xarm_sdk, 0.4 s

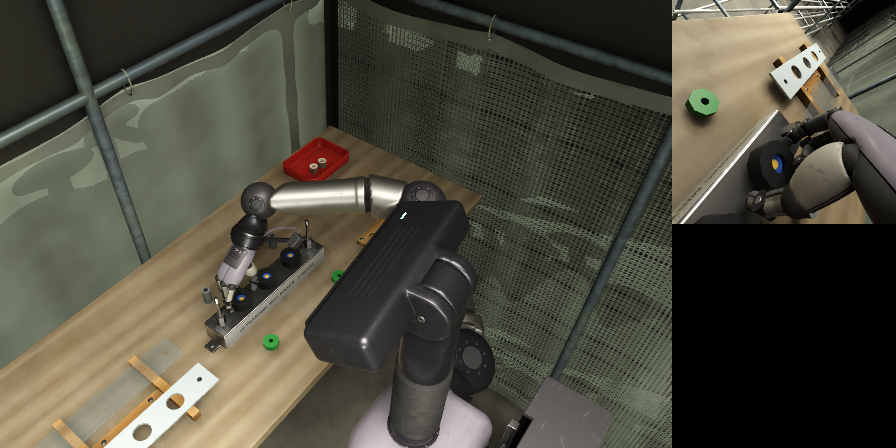R 492 -97 63, 0 -2 -100, -3 100 -2, 35, tips 13 6 104, 13 72 105, 5 36 62, -8 34 55. Base. Camera -101 347 977, 44 -55 -71, -79 -62 -1
arm.set_servo_cartesian([491.7, -96.9, 63.5, -179.0, -0.2, -178.1])
arm.set_gripper_position(370)
arm.move_thumb(12.9, 6.3, 104.3)
arm.move_index(13.1, 71.8, 105.2)
arm.move_middle(5.2, 36.1, 61.9)
arm.move_ring(-8.3, 33.7, 55.2)
base.move(0.0, 0.0, 0.0)

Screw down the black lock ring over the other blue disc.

arm.set_servo_cartesian([491.8, -95.5, 63.5, -180.0, -0.1, -119.5])
arm.set_gripper_position(373)
arm.move_thumb(13.0, 5.7, 104.3)
arm.move_index(13.0, 72.8, 105.1)
arm.move_middle(5.2, 36.1, 62.0)
arm.move_ring(-8.4, 34.0, 55.0)
